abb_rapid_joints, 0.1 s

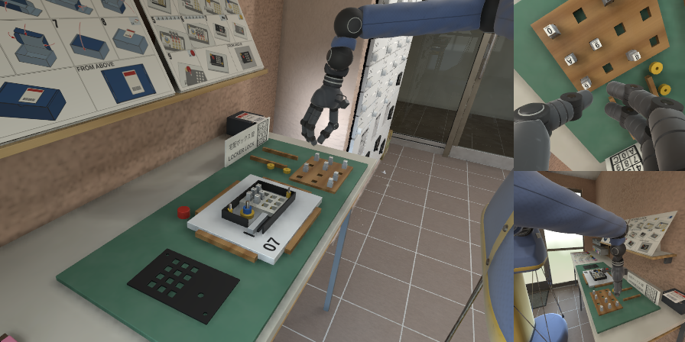R joints 107 79 -114 115 -74 0 69, 613 -540 107, 10 9 -99, 54 83 13, 16, tips 0 -20 176, 15 18 178, -15 18 178. Torso joints 714. Base. Camera 290 493 522, 41 -79 -46, -87 -49 6
MoveAbsJ [107.3,79.1,-114.3,115.2,-74.3,0.5,68.6], vmax, fine, tool0;
g_MoveTo 16.0;
Set_thumb [0.0,-20.1,176.5];
Set_index [15.2,18.5,178.4];
Set_middle [-15.2,18.4,178.3];
Set_torso [713.5];
Set_base [0.0,0.0,0.0];

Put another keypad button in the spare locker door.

MoveAbsJ [105.8,79.8,-115.4,113.7,-72.4,-1.1,66.2], vmax, fine, tool0;
g_MoveTo 15.9;
Set_thumb [0.0,-19.6,176.4];
Set_index [15.2,19.1,178.4];
Set_middle [-15.2,18.7,178.4];
Set_torso [714.4];
Set_base [-0.1,-0.1,0.0];
